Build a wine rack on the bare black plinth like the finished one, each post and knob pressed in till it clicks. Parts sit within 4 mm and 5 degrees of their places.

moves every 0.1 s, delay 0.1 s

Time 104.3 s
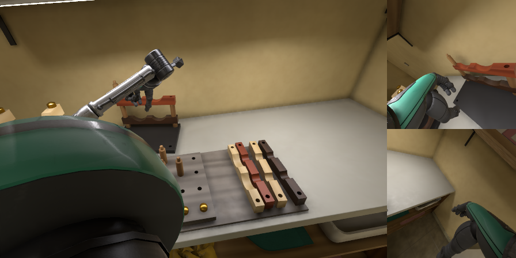C535 R602549266499600500582501557096t515488623i521606624m504606625r487607622l472604602e604545183 L451580391484598513578521441033t514477624i524430626m506429625r490460566l479461560e416559316 E556533

L526521459495500495500e488474496
L526522460493500493500e492483497
L522526465493500492500e497500496
L517529473493500492500e498512494
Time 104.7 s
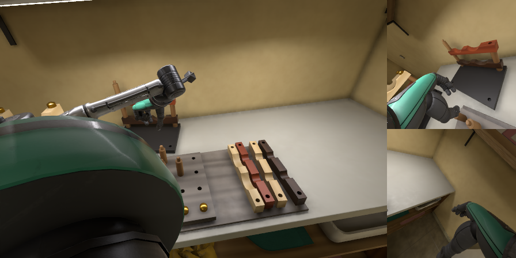C535 R602548266499600500582500557096t515488623i521606624m504606625r487607622l472604602e604545183 L461588376491599508579512440033t514477624i524430626m506429625r490460566l479461560e412552315 E556533

L510527483495500494500e500512495
L504521493
L501513498
L500505499499500500500
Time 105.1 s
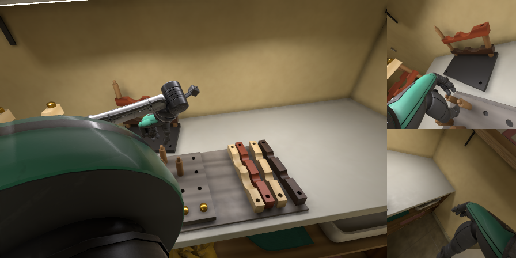C536 R602548266499600500582501557096t515488623i521606624m504606625r487607622l472604602e604545183 L465598370497600503580504440033t514477624i524430626m506429625r490460566l479461560e412556312 E556533

hold
hold
L500505500t501498500i499504500m500502500
L500511500499500499500t501495500i499507500m500505500
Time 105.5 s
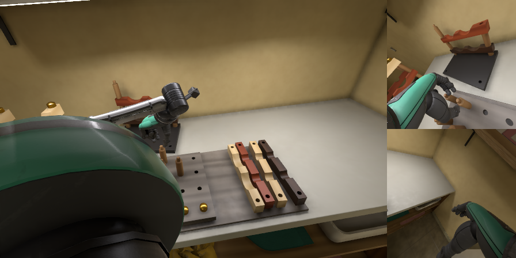C535 R602548266499600500582500557096t515488623i521606624m504606625r487607622l472604602e604545183 L465599370497600502580504440033t514477624i524430626m506429625r490460566l479461560e412556313 E556533

L499513500
L499511500499500500500t500496500i500507500m501505500e500505498
L500507500t500496500i500507500m501505500e501506499
L501504500t500496500i500507500m500505500e501506499
